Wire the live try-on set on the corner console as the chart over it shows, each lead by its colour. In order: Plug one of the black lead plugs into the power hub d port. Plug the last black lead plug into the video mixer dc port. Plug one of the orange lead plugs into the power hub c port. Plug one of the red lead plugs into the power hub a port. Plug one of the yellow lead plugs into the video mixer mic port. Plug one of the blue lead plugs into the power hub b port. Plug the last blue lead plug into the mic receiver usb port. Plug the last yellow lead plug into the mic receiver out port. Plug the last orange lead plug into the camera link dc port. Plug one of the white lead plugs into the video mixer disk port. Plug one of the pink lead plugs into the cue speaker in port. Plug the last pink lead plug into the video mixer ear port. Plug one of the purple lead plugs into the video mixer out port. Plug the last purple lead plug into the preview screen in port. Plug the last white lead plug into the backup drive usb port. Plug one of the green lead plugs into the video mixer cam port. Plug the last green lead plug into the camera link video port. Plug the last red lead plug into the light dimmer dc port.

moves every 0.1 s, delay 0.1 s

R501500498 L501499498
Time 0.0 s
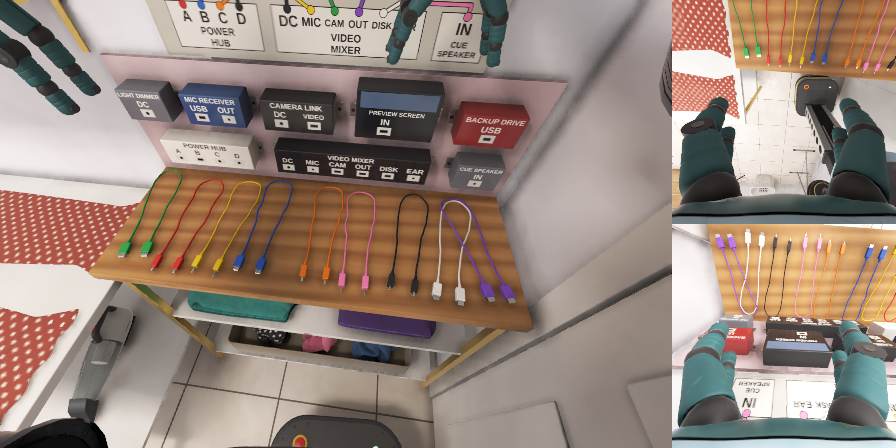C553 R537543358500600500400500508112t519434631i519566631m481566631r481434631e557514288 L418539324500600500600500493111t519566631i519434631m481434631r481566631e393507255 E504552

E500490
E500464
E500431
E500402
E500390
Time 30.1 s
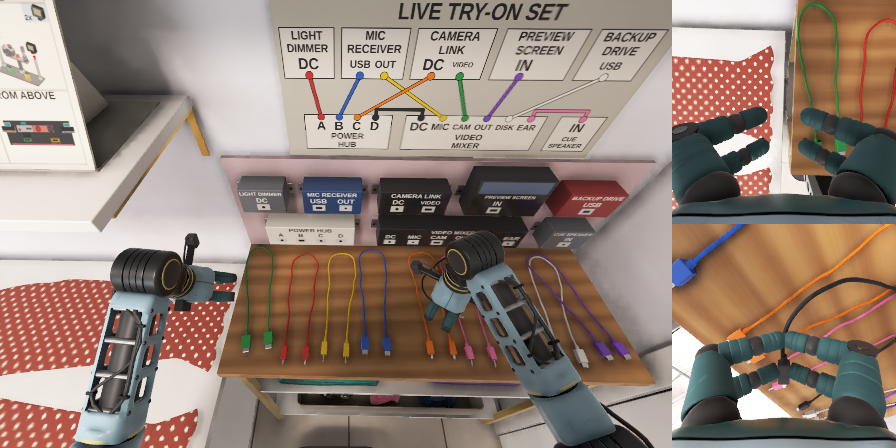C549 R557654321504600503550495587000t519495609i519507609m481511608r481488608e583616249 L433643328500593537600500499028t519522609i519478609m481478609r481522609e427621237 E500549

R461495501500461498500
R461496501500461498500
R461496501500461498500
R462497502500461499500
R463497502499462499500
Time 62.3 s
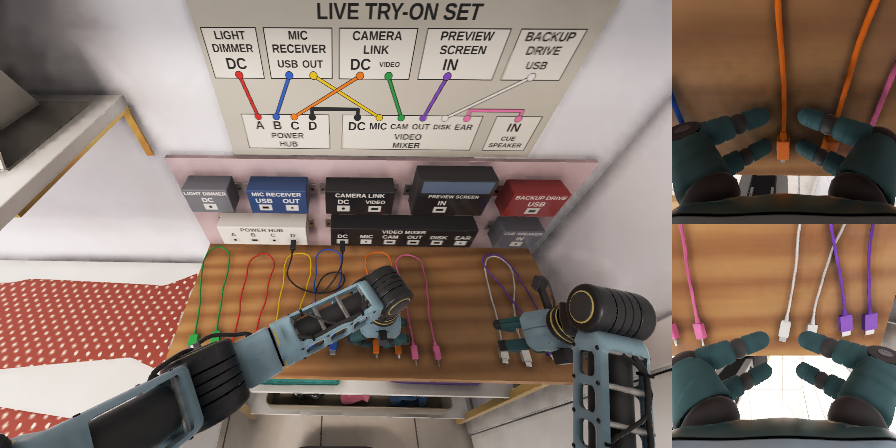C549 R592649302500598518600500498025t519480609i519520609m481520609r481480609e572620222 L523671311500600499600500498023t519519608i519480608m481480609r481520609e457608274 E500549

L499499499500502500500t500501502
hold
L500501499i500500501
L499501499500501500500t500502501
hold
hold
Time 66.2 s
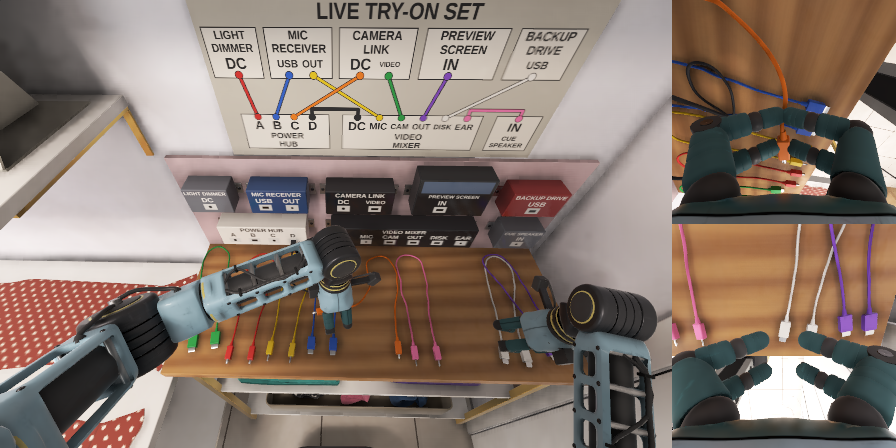C549 R592649301500598518600500498025t519480609i519520609m481520609r481480609e572620222 L498653319497600500514501401000t519505609i519494609m481488608r481511608e430599287 E500549

L478498501499526501500
hold
hold
hold
L499499499500500500500
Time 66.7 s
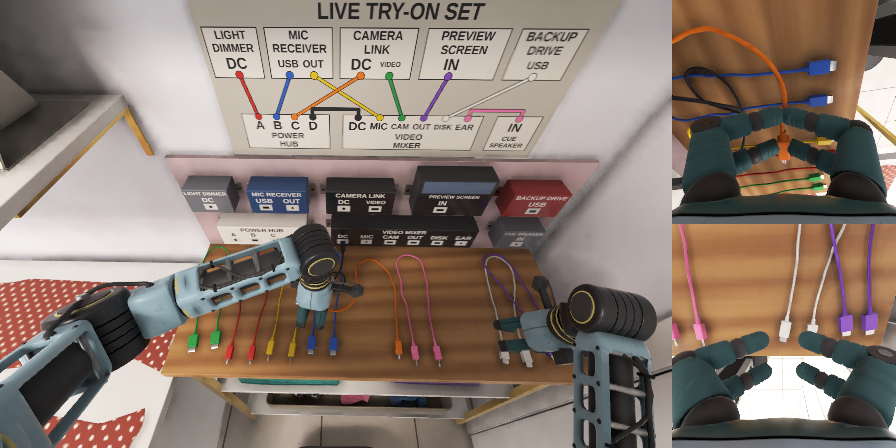C549 R592649301500598518600500498025t519480609i519520609m481520609r481480609e572620222 L490652320497600501480500402000t519505609i519494609m481488608r481511608e423596287 E500549

hold
hold
L499500499t500490492
L500500499e503508495
Le508518486
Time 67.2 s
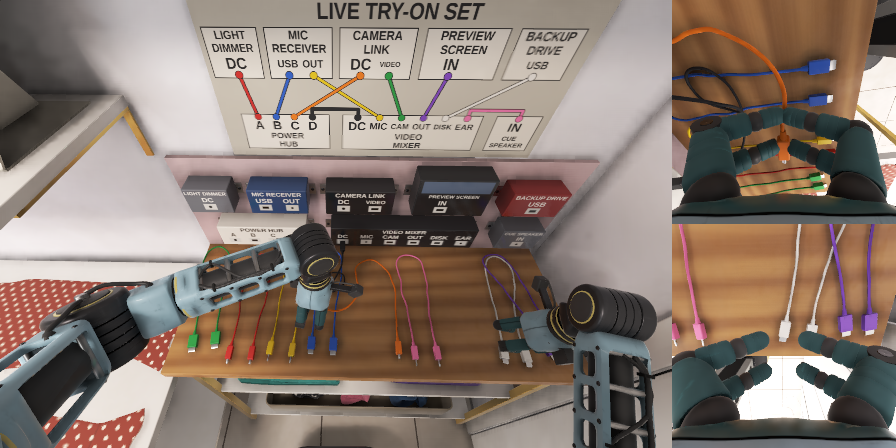C549 R592649301500598518600500498025t519480609i519520609m481520609r481480609e572620222 L490652320497600501480500402000t519505609i519493609m481488608r481511608e423596287 E500549

Le513527479
Le517530475
Le516525477
hold
hold
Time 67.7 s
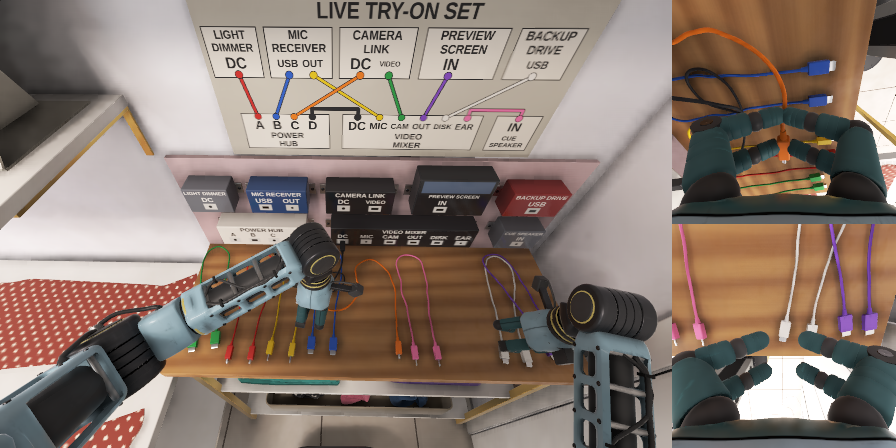C549 R592649301500598518600500498025t519480609i519520609m481520609r481480609e572620222 L490652320497600500480500402000t519505609i519493609m481488608r481511608e427605280 E500549

L499500499
hold
hold
L488499500500513500500
L478498502500525500500
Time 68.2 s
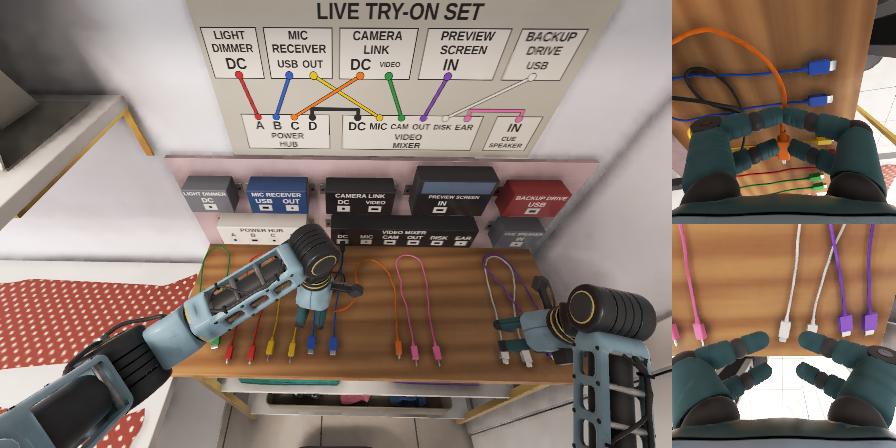C549 R592649301500598518600500498025t519480609i519520609m481520609r481480609e572620222 L490652320497600501480500402000t519505609i519493610m481488608r481511608e428607278 E500549

L469497504500535500500
L466497506500538500500
L464498508500539500500
L465499511500538501500
L466499515500538501500
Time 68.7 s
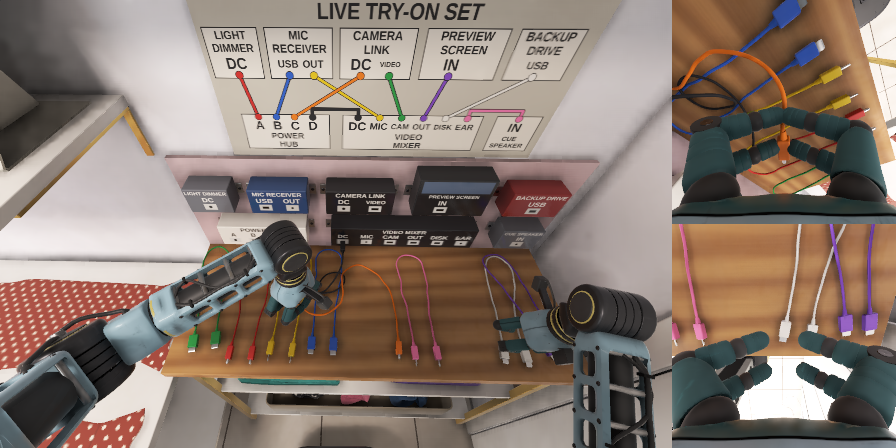C549 R592649301500598518600500498025t519480609i519520609m481520609r481480609e572620222 L477651323497600503436500424000t519505609i519493610m481488608r481511608e417603278 E500549

L468499518500538501500
L471499524500538500500
L475500528500538500500
L479500533501537500500
L483500536501535500500
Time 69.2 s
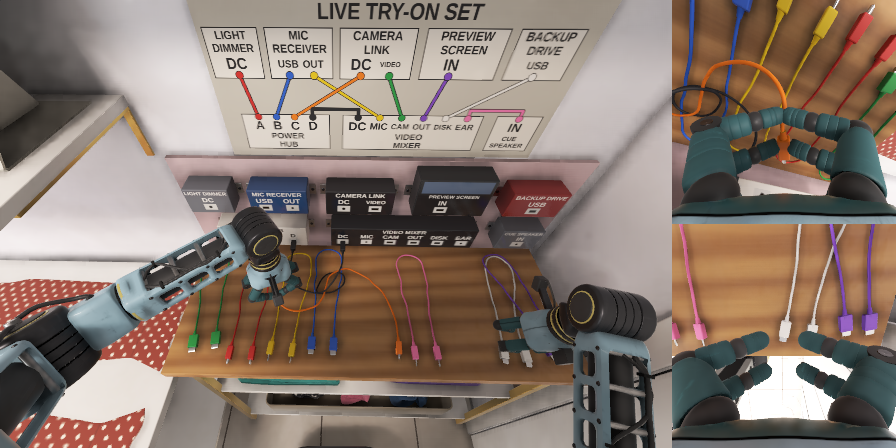C549 R592649301500598518600500498025t519480609i519520609m481520609r481480609e572620222 L465651333499600504405500468000t519505609i519493610m481488608r481511608e409596280 E500549

L488500536501528500500
L493500534501521500500
L496500527
L499500519501506500500
L500500510
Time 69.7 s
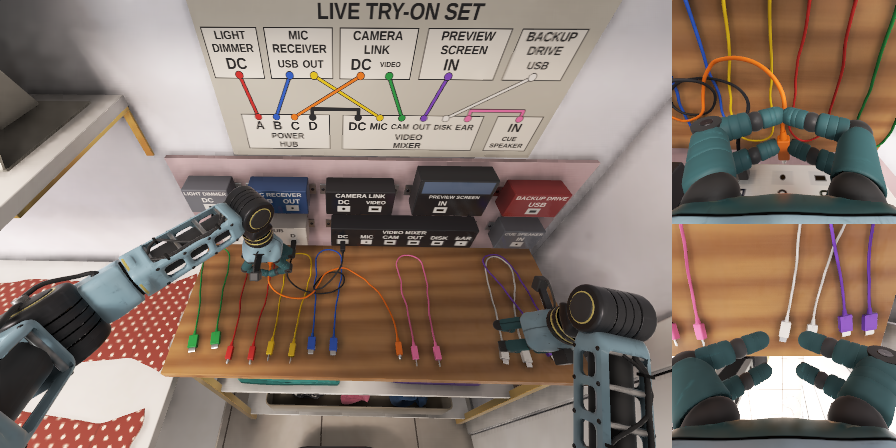C549 R592649301500598518600500498025t519480609i519520609m481520609r481480609e572620222 L461652347500600504400500501000t519505609i519493610m481488608r481511608e411591285 E500549

hold
hold
hold
L500500503501500500500
L500500507502500500500
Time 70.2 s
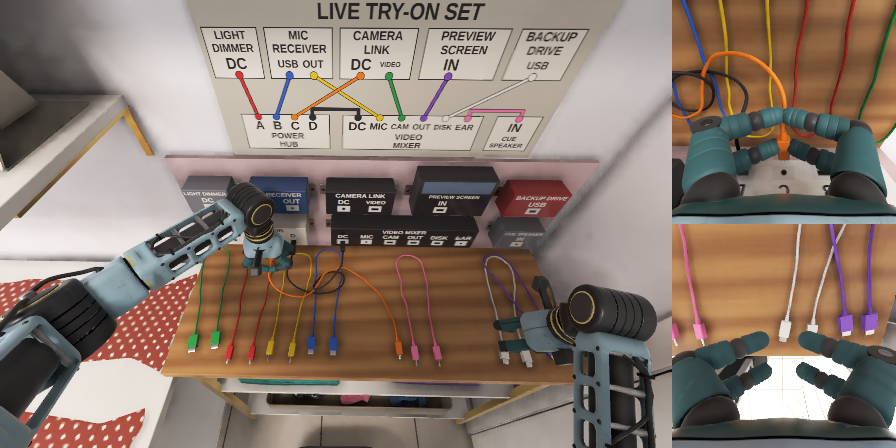C549 R592649301500598518600500498025t519480609i519520609m481520609r481480609e572620222 L462652349500600505400500502000t519505609i519493610m481488608r481511608e413591287 E500549

L500500510503500500500
L500499511503500500500
L499499509
L499499507
L499499506
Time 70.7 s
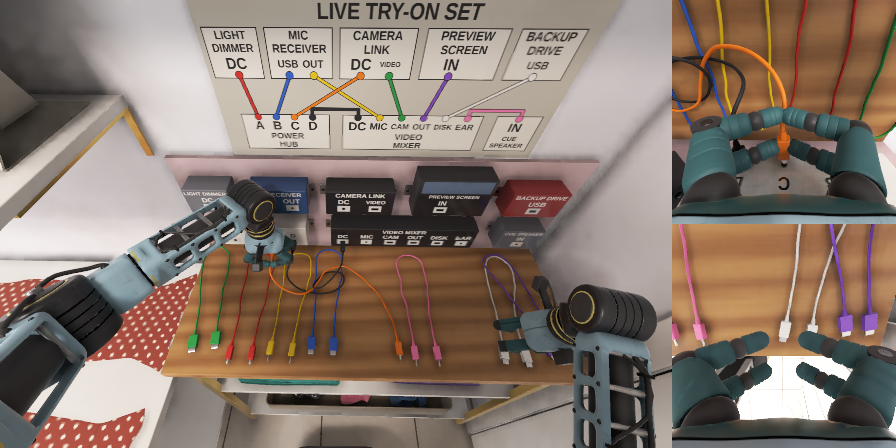C549 R592649301500598518600500498025t519480609i519520609m481520609r481480609e572620222 L462652353500600508400500502000t519505609i519493610m481488608r481511608e415590288 E500549

L500499506
L500499506
L500500505
L499499504
hold
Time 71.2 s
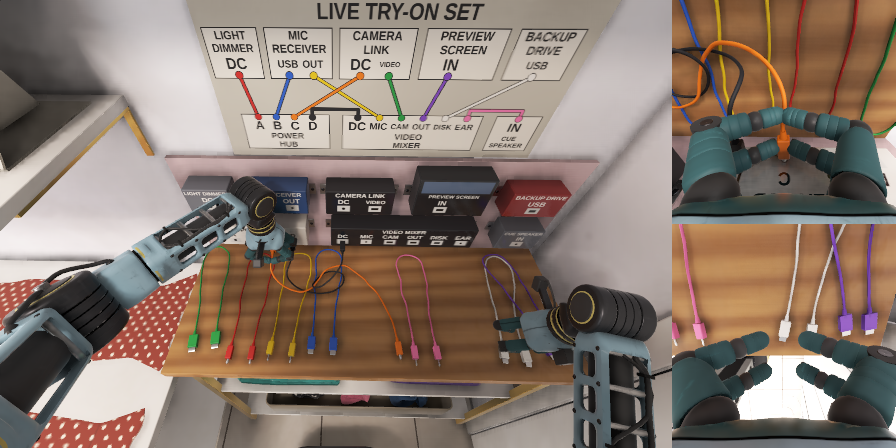C549 R592649301500598518600500498025t519480609i519520609m481520609r481480609e572620222 L462652356500600508400500503000t519505609i519493610m481488608r481511608e417590290 E500549

L499499503
hold
hold
hold
L499500504
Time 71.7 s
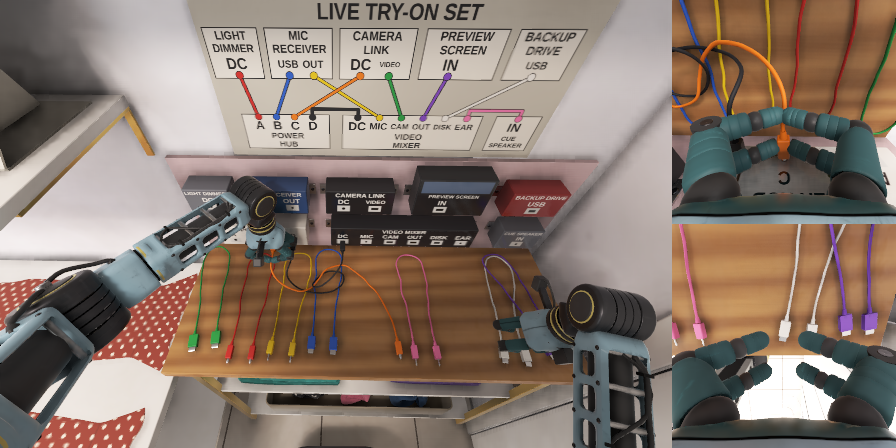C549 R592649302500598518600500498025t519480609i519520609m481520609r481480609e572620223 L462652356500600508400500503000t519505609i519493610m481488608r481511608e417590290 E500549

L499500507
L499500509
L499500510
L499501510
hold
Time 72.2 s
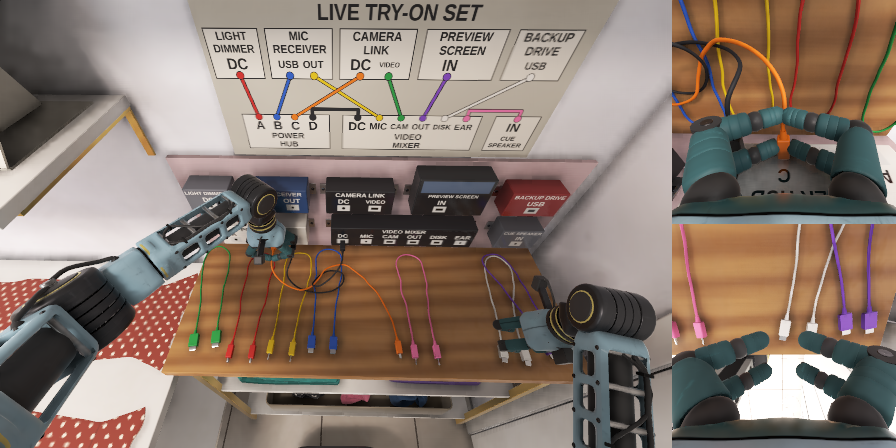C549 R592649302500598518600500498025t519480609i519520609m481520609r481480609e572620223 L462652358500600508400500503000t519505609i519493610m481488608r481511608e418590291 E500549

hold
hold
L499500503
L499499500
L499499497
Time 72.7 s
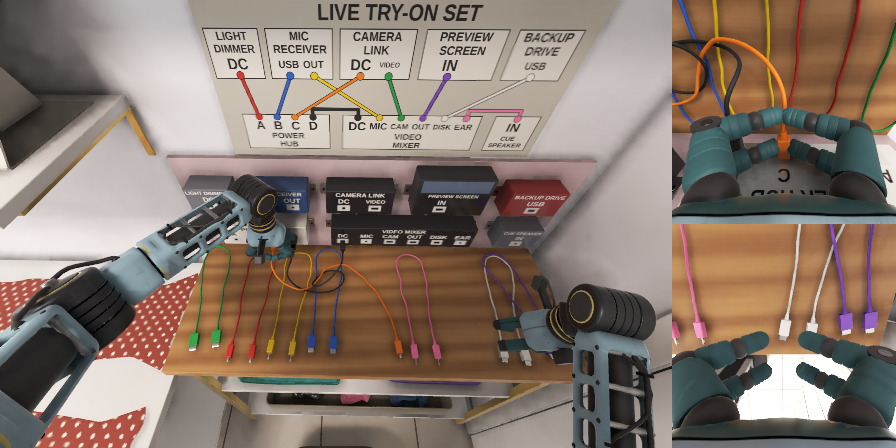C549 R592649302500598518600500498025t519480609i519520609m481520609r481480609e572620223 L462652358500600509400500503000t519505609i519493610m481488608r481511608e419590292 E500549

L499499496
hold
hold
L500499497
hold
hold
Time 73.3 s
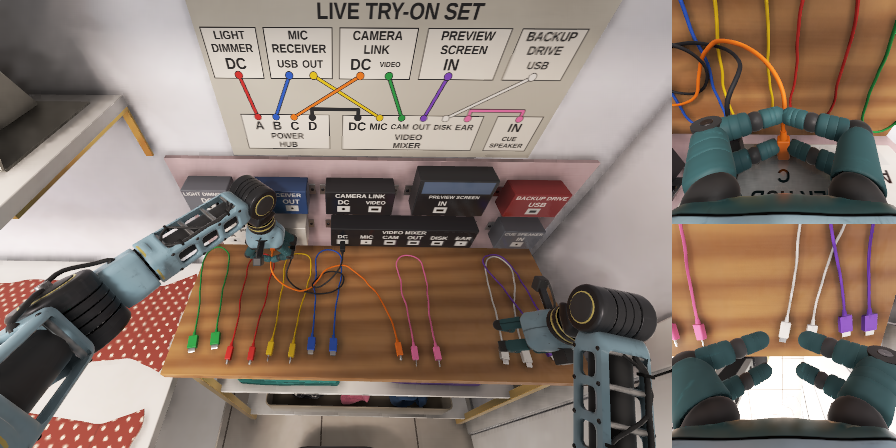C549 R592649301500598518600500498025t519480609i519520609m481520609r481480609e572620221 L462652356500600508400500502000t519505609i519493610m481488608r481511608e417590289 E500549

L500499499501500500500t500493494i500513488m500513490r500488491
L500499500502500500500t500501497i500504494m500505495r500496496
Lt500512500i500491498m500495499r500505500
L499497499t500514501i500487499m500492500r500509501
L499491497500500500500t500514502i500485501m500492501r500509501
L499484493499500500500t500507501i500491501r500506501
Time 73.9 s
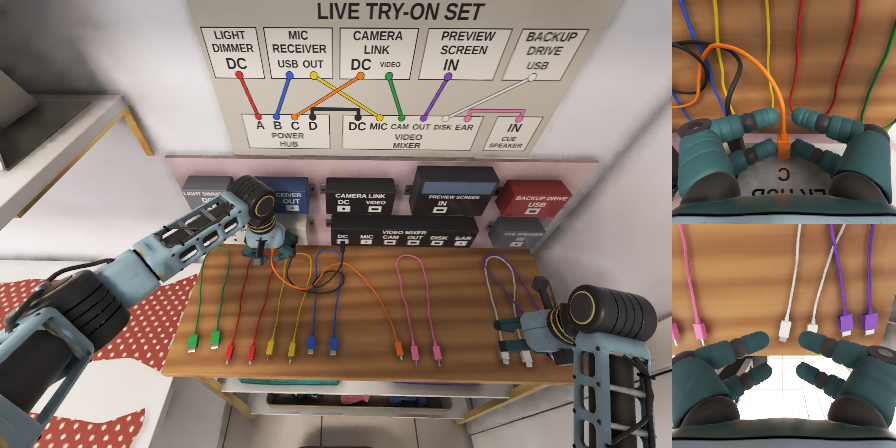C549 R592649301500598518600500498025t519480609i519520609m481520609r481480609e572620222 L462651357500600509400500503015t519516609i519485608m481483608r481517608e417590289 E500549

L499476478t500502500i500497500r500502500
L500471462499498500500m500499500
L501476453499489500500i500501500
L503485453499478500500
L504493459498468499500
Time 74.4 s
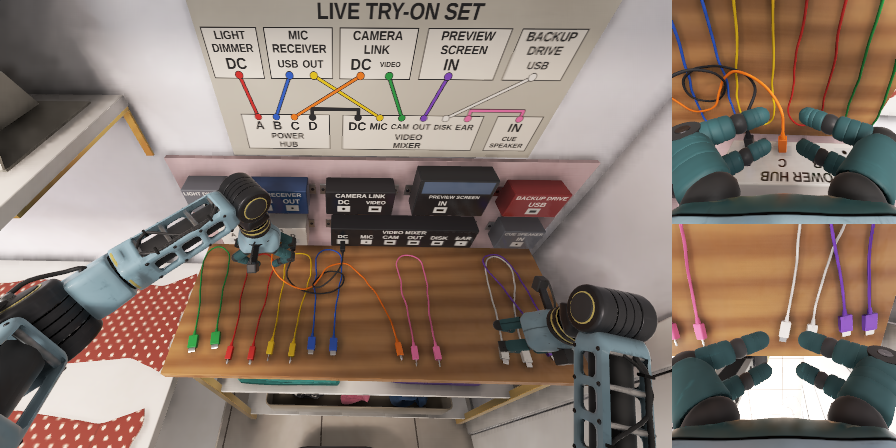C549 R592649301500598518600500498025t519480609i519520609m481520609r481480609e572620222 L462642345500600509400500496024t519520609i519480609m481479609r481520609e410589286 E500549

L505498466498462499500
L506501472498459499500e499509492
L506502475498458500500
L505502477499458500500
L504502479499459499500
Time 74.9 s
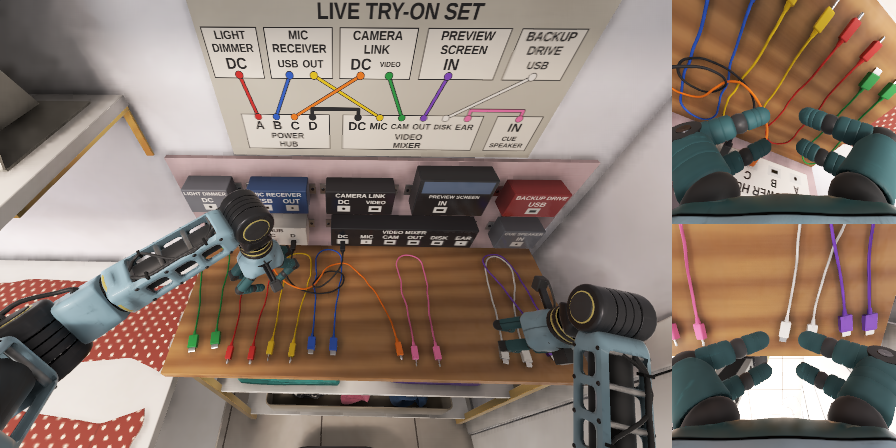C549 R592649301500598518600500498025t519480609i519520609m481520609r481480609e572620222 L464642332496600506417500445024t519520609i519480609m481479609r481520609e407593281 E500549

L504502481499459499500
L503503483499459499500
L503504484499458499500
L501504484500458499500
L500505485500458499500
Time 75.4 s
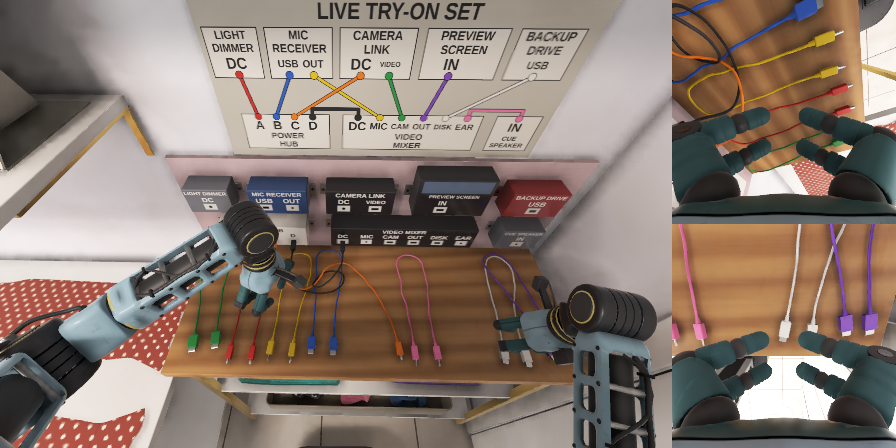C549 R592649301500598518600500498025t519480609i519520609m481520609r481480609e572620222 L465643325495600502462500407024t519520609i519480609m481479609r481520609e408599277 E500549

L499505486500459499500
L499506487503459499500
L498507487505459499500
L496508487505458498500
L495509487503458498500
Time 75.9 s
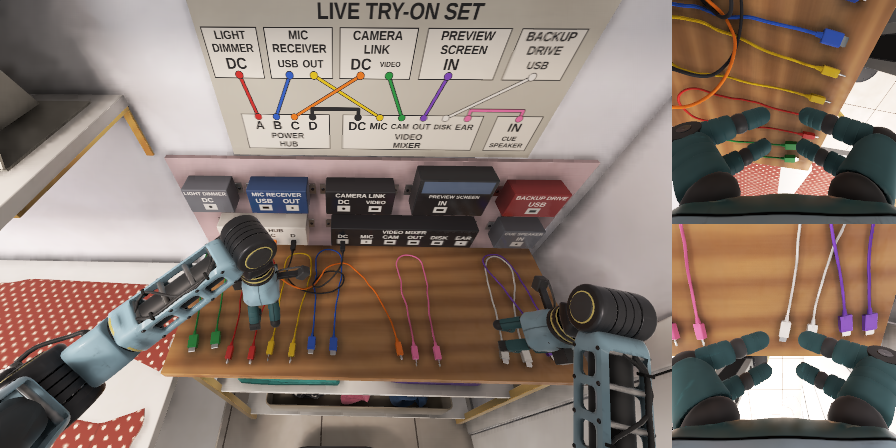C549 R592649301500598518600500498025t519480609i519520609m481520609r481480609e572620222 L465645320496600503521504402024t519520609i519480609m481479609r481520609e409604271 E500549

L494510487501459497500
L493512487500459498500
L492513486498459498500
L492515486496459499500
L491516485496459499500e504510480
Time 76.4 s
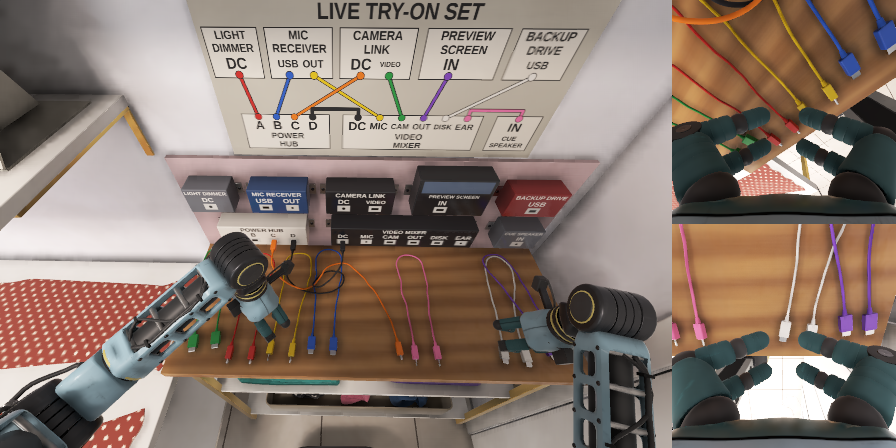C549 R592649301500598518600500498025t519480609i519520609m481520609r481480609e572620222 L462650315498600501573502432024t519520609i519480609m481479609r481520609e410610261 E500549

L490518485498459500500
L489521486500459500500
L489524487501460500500
L490525490501465500500
L492523493501471500500
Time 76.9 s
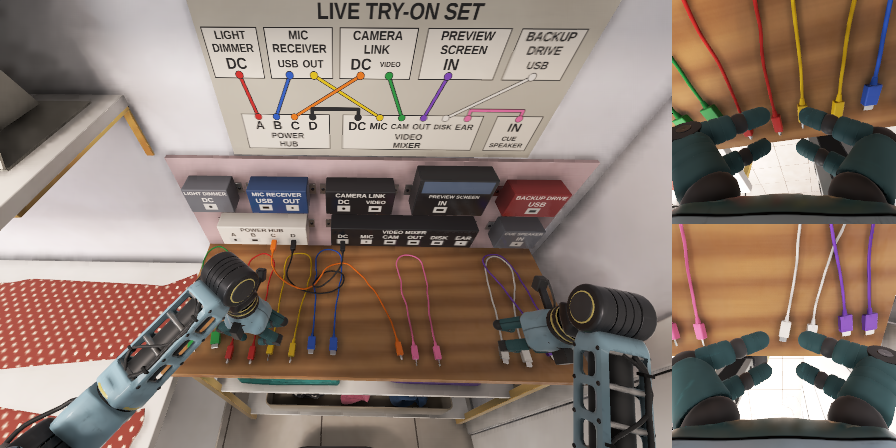C549 R592649301500598518600500498025t519480609i519520609m481520609r481480609e572620222 L458659309500600498599500484024t519520609i519480609m481479609r481520609e412614251 E500549

L494516496501482501500
hold
hold
L500500499500499500500
hold
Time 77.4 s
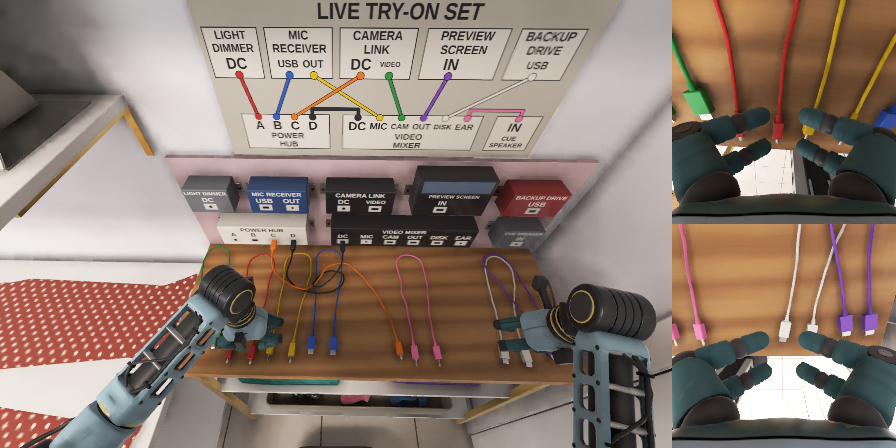C549 R592649302500598518600500498025t519480609i519520609m481520609r481480609e572620222 L456664308500600499600500504024t519520609i519480609m481479609r481520609e413616246 E500549

hold
L496505500500503500500t500499499i500502499m500502499r500498499
L493510501500506499500t500495497i500507496m500507496r500493496
L493513501500506499500t500498499i500503499m500503499r500497499
L496514500500504500500t500495497i500508496m500508496r500493496
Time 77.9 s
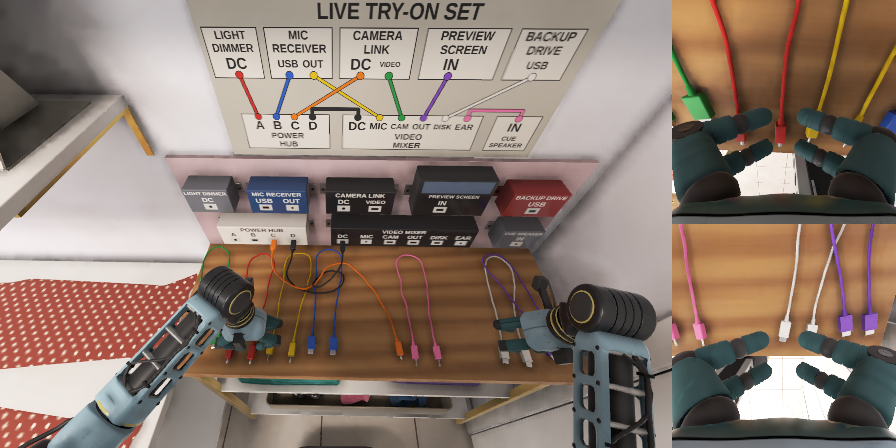C549 R592649302500598518600500498025t519480609i519520609m481520609r481480609e572620222 L455666308500600498600500501018t519518607i519484607m481483607r481517607e412616246 E500549

L498513500t500500501i500501501m500501501r500499501
L500512499t500497499i500505498m500505498r500495498
L500508499t500502502i500496503m500496503r500504503
Lr500504503
L500502499t500502502i500495503r500505504
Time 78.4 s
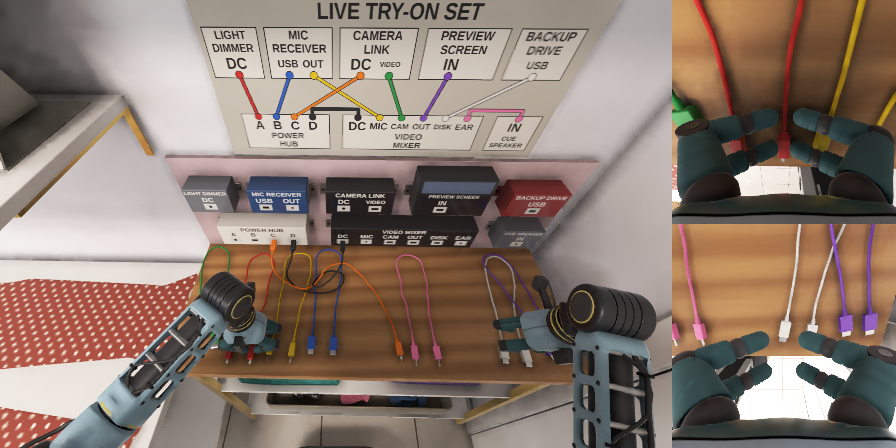C549 R592649302500598518600500498025t519480609i519520609m481520609r481480609e572620222 L454671309500600498600500499014t519516608i519486607m481486607r481515607e412616246 E500549

Lr500502502
hold
Li500498501
Lt500496501i500504501m500505500r500495500
hold
Lt500496500r500495500
L499501499t500495500i500505500m500505500r500495500
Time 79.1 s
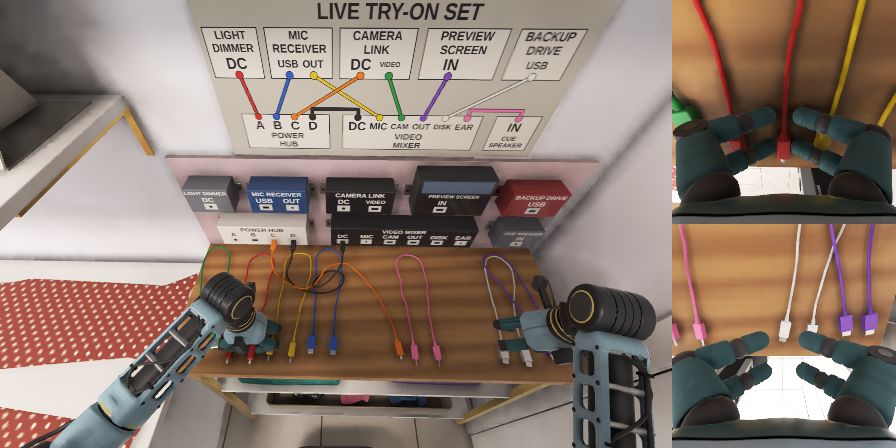C549 R592649302500598518600500498025t519480609i519520609m481520609r481480609e572620222 L454671309500600498600500499012t519514609i519486609m481485609r481514609e412616246 E500549

Li500505500m500499500r500501500
Lt500496501m500499500r500501500
Lt500495501i500505501
Li500504500
Lt500495500i500505500
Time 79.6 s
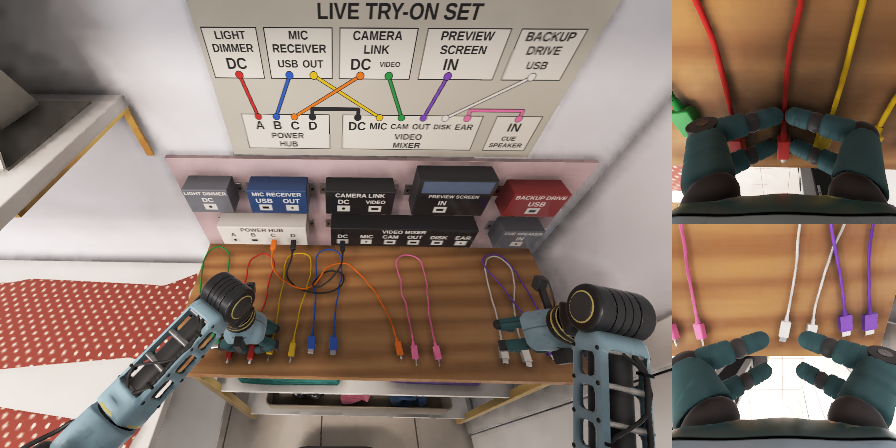C549 R592649302500598518600500498025t519480609i519520609m481520609r481480609e572620222 L454671309500600498600500499000t519508609i519492609m481486609r481514609e412616246 E500549

Lt500495500i500505500
Lt500498498i500503497m500503498r500497498
Lt500494494i500509492m500509494r500491494
Lt500490491i500515487m500515489r500485489
Lt500489491i500516487m500515489r500485489
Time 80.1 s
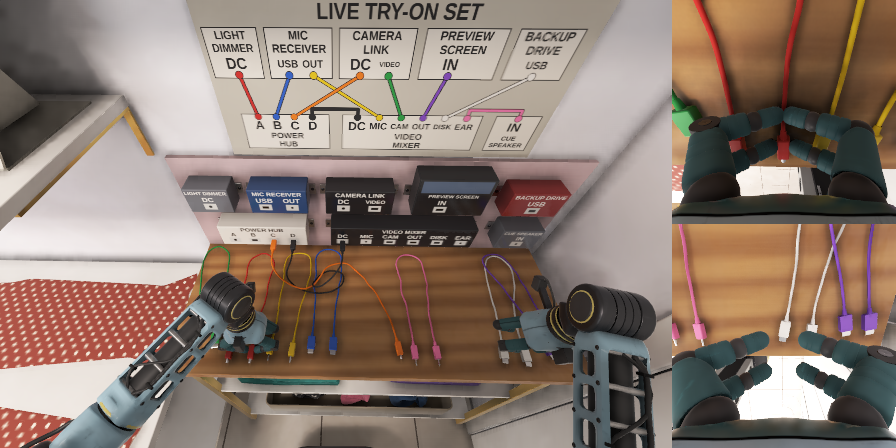C549 R592649302500598518600500498025t519480609i519520609m481520609r481480609e572620222 L454671309500600499600500499000t519506609i519493609m481487608r481512608e412616246 E500549

L500499499t500490492
L500498499
L500494499
L500490499
L500487499
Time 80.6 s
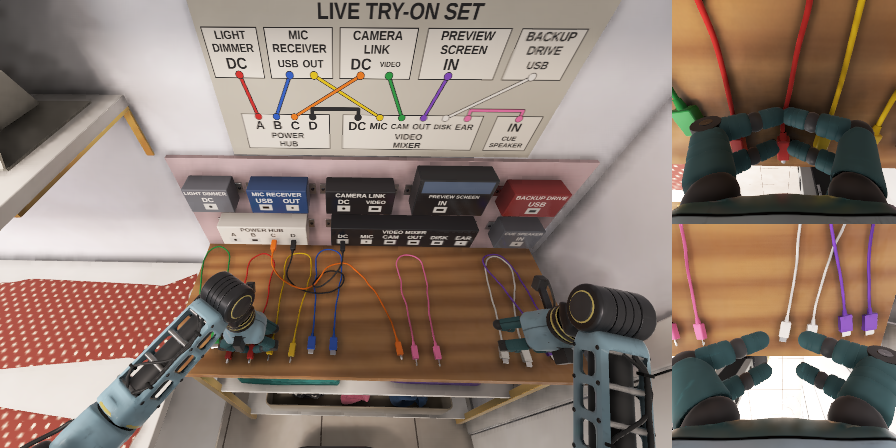C549 R592649302500598518600500498025t519480609i519520609m481520609r481480609e572620222 L454670309500600498600500499000t519505609i519494609m481488608r481511608e412616246 E500549

L500484499
L500485499e496497504
hold
hold
hold
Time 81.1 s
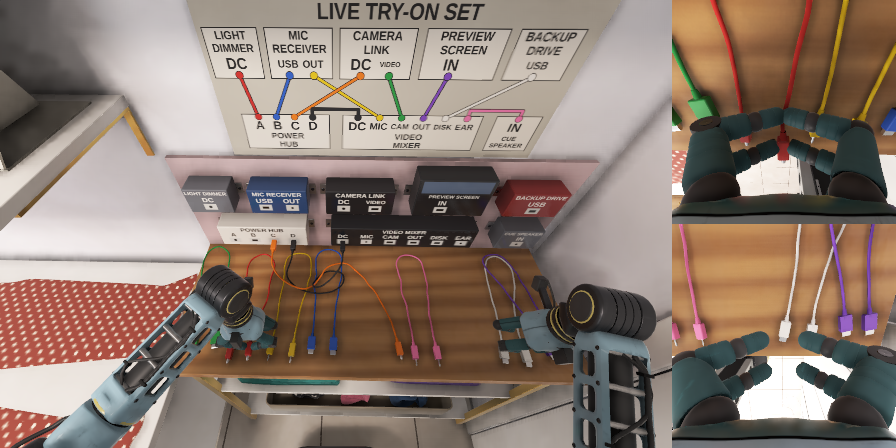C549 R592649302500598518600500498025t519480609i519520609m481520609r481480609e572620222 L454665309500600498600500499000t519505609i519494609m481488608r481511608e411615246 E500549

L499499499
hold
L499499500500501500500
L500496504500508500500
L499492508500516500500
L499488513500525500500
L498486515500532500500
